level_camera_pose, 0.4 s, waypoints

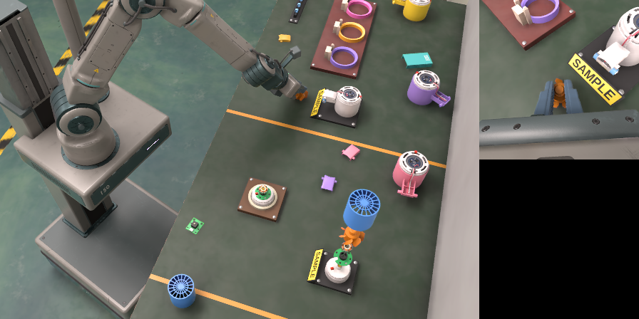R 176 1099 1038, 58 71 41, 58 0 -82, 15. Base. Camera 1140, 0 82 58, 100 0 0
R544775509558571541558500418015 B500500500

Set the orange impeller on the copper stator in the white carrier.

R544770509559571539556500417010
